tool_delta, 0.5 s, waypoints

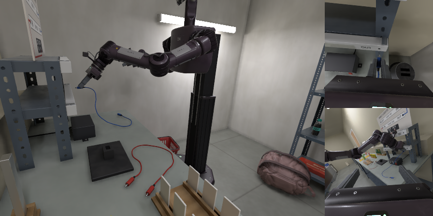R -227 69 1266, -2 7 -100, -95 32 4, 110. L -434 182 900, -59 73 -34, -50 0 87, 11. Base. Camera 374, 1 31 95, 100 -4 0

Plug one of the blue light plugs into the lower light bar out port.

R500500500500500500500 L517499515500500500489 B500500500
